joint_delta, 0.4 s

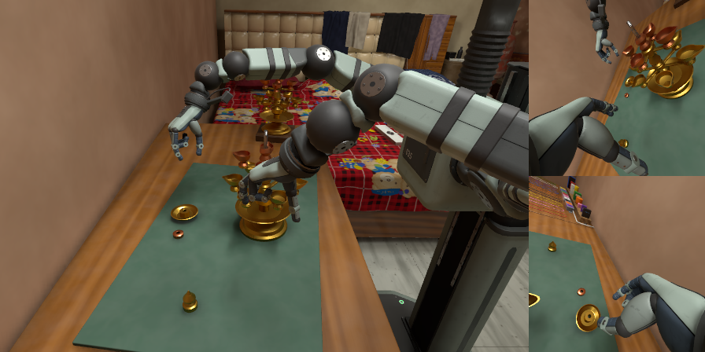R joints 115 6 44 41 21 -49 -43, 677 -44 184, -16 21 -96, 83 56 -1, 22, tips 13 15 105, 12 63 105, 5 36 62, -8 34 55. L joints 140 58 63 112 60 -16 -63, 482 221 213, 0 0 -100, -83 56 0, 81, tips 12 10 103, 20 -89 104, 5 -90 105, -8 -34 55. Torso joints 618. Base. Camera 508 693 547, -2 -87 -50, -100 1 2

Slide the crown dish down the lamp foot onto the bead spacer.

R395461487434490597552499t500499500i500500500m500500500r500500500 Lt500499500i499500500m500500500r500500500
